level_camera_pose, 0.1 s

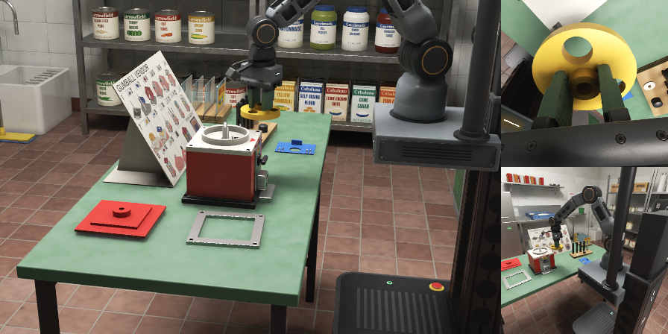R 36 510 1739, 0 100 0, -81 0 59, 30. Base. Camera 718, 1 37 93, 100 -2 0
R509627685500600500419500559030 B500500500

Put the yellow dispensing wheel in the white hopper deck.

R500621674500600500421500561000
